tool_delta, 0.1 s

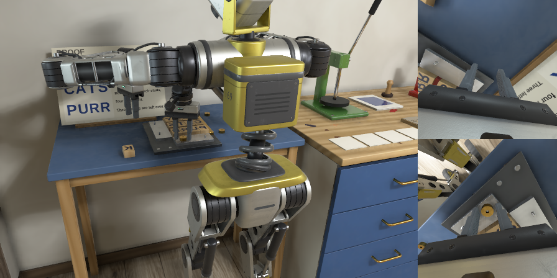R -84 449 1034, 0 100 0, -99 0 17, 34. L -282 413 1157, 0 100 0, -68 0 73, 42. Base. Camera 490, 1 41 91, 100 -1 0

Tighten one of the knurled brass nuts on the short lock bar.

R500500500501501444500 B500500500
